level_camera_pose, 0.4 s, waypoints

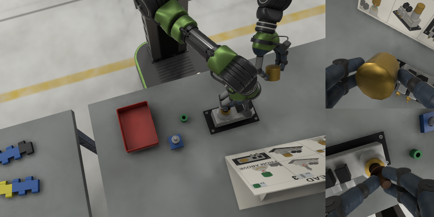R 171 880 323, -24 97 -2, -96 -24 -11, 2, tips 0 -8 145, 12 12 147, -12 11 147. L 314 832 421, 38 79 -48, -79 0 -62, 41, tips 0 30 145, 12 -28 145, -12 -28 146. Base. Camera 1044, -6 94 34, 100 6 0
R543720331476597498404476489002t500500500i500500500m500500500 L579708355538579452421500438041t500500500i500500500m500500500 B500500500

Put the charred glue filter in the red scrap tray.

R533709331479597488403478489000t500508497i500494498m500494498 L579708355538579452421500438027t500467488i500525491m500527491
